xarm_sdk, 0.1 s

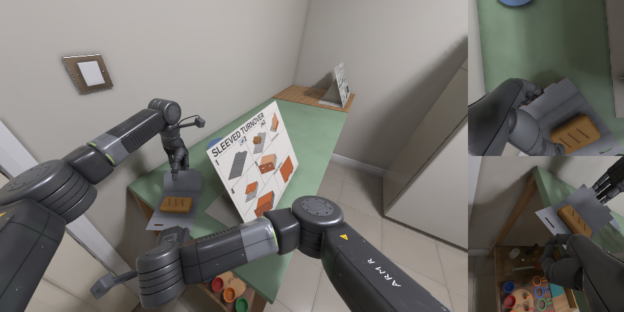R 381 171 777, 6 1 -100, 95 31 6, 0, tips 33 78 94, 28 110 121, 5 40 64, -10 38 59, -22 38 55. L 600 192 878, -63 2 -78, -77 3 63, 80, tips 15 0 124, 21 -94 125, 4 -95 125, -12 -95 122, -27 -96 106. Base. Camera 164 2 1287, 80 0 -60, 0 -100 0
right.set_servo_cartesian([380.9, 171.1, 777.0, 176.6, 0.3, 108.0])
right.set_gripper_position(0)
right.move_thumb(32.9, 77.7, 94.2)
right.move_index(28.5, 109.6, 121.2)
right.move_middle(5.4, 40.4, 63.8)
right.move_ring(-9.8, 38.1, 58.8)
right.move_little(-21.9, 37.5, 55.0)
left.set_servo_cartesian([600.3, 192.1, 878.4, 140.9, -0.1, -92.3])
left.set_gripper_position(707)
left.move_thumb(15.0, 0.5, 124.1)
left.move_index(20.6, -94.1, 125.4)
left.move_middle(4.0, -94.5, 125.1)
left.move_ring(-12.1, -95.2, 121.5)
left.move_little(-27.3, -96.1, 106.5)
base.move(0.0, 0.0, 0.0)

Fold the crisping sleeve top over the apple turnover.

right.set_servo_cartesian([381.0, 170.9, 776.8, 176.6, 0.3, 108.0])
right.move_index(29.0, 110.4, 120.9)
right.move_middle(5.4, 40.4, 63.7)
right.move_ring(-9.9, 38.1, 58.7)
right.move_little(-21.7, 37.3, 55.0)
left.set_servo_cartesian([584.8, 192.1, 870.6, 138.3, 0.3, -92.3])
left.move_thumb(15.2, 0.2, 124.4)
left.move_index(20.6, -94.2, 125.4)
left.move_middle(4.0, -94.6, 125.1)
left.move_ring(-12.2, -94.4, 121.6)
left.move_little(-27.3, -96.2, 106.9)
base.move(0.0, -0.1, 0.0)
